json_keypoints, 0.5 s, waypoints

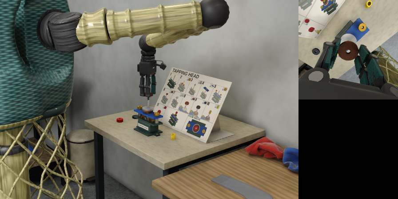R 542 -162 201, 0 0 -100, -95 -33 0, 46. Base. Camera -811 -1478 708, 69 67 -28, 70 -72 1
{"arm": {"points": [541.1, -162.1, 321.2, 572.8, -150.9, 201.4, 510.4, -172.4, 201.1]}, "base": [0.0, 0.0, 0.000]}

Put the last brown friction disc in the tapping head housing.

{"arm": {"points": [542.5, -162.5, 305.2, 569.7, -153.9, 185.3, 516.2, -172.2, 185.2]}}
